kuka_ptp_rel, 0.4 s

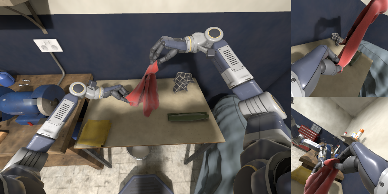R joints 36 76 -59 65 138 -78 -62, 531 -61 1229, -9 69 -72, 3 72 69, 0, tips 15 37 125, 20 51 126, 5 51 126, -12 47 122, -28 49 109. L joints 50 48 -70 82 101 -64 0, 494 62 1026, -38 -73 -57, -87 49 -5, 0, tips 8 -43 124, 18 -50 125, 4 -53 126, -13 -47 121, -28 -49 109. Torso joints 648. Base. Head -3 50. Camera 112 -4 1505, 64 -3 -77, -5 -100 0

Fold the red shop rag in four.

R: PTP_REL {A1 5.81, A2 -3.90, A3 -1.35, A4 9.13, A5 -5.36, A6 11.98, A7 6.06}
L: PTP_REL {A1 3.66, A2 2.39, A3 0.96, A4 3.76, A5 -4.60, A6 1.55, A7 3.27}
